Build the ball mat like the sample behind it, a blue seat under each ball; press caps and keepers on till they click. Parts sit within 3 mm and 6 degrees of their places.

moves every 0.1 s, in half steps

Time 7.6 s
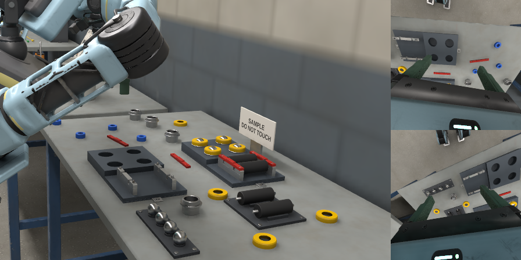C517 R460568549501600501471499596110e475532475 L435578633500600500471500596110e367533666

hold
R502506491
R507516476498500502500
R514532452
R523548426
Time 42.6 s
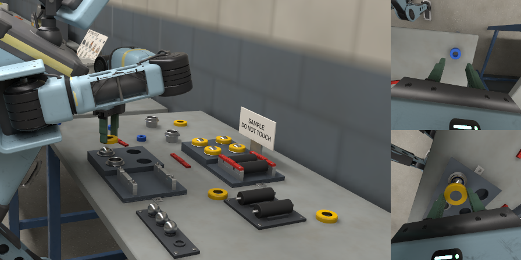C517 R441624625500600500535500594052e489561562 L379628725500600500470500595049e306582704

R479520525 L478528503e480504474
R494514509 L494518499e494502491
R500504502500500500500 L500506500
hold
hold
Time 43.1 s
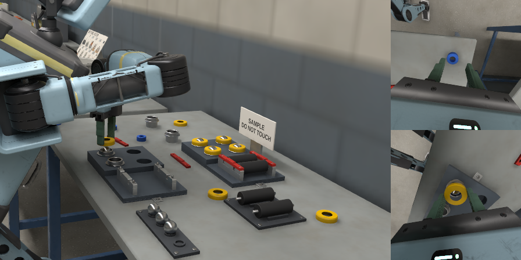C517 R439627627500600500535500594052e488562567 L377631725500600500470500595049e304583701

hold
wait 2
R502510498 L507518494
R501520496 L512536489
R502524498 L509540492
R500524500 L503536497e505506503
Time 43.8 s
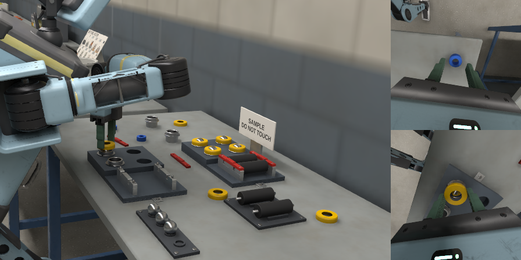C517 R440630626500600500535500594052e488564566 L379637723500600500470500595049e305582702

R498520500 L500528498e502510500
R500518500 L500516500500500500460
R502516500 L500506500500500500460
R500516500 L500502500500500500460
R500520500e499504504 L500500500500500500467
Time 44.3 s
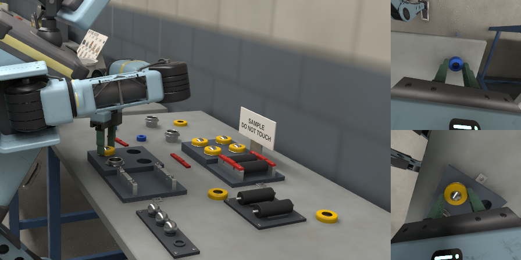C517 R440634626500600500535500594052e488567567 L379641723500600500470500595033e305584702

R500524498
hold
hold
R500514498
R500506498
R500500498
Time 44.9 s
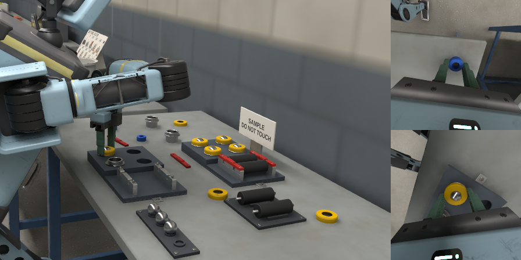C517 R440634626500600501534499594052e488566567 L379641723500600500470500595033e305584702

R500494498
hold
hold
hold
R500500500
R500502500500500500513
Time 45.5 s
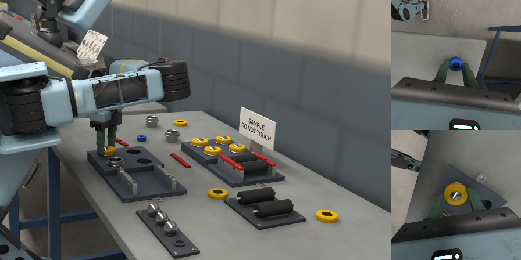C517 R440634626500600500535500594052e488566567 L379641723500600500470500595033e305584702

hold
hold
hold
R500498500 L500498500
R500482500 L500480500
R503464495 L504458499
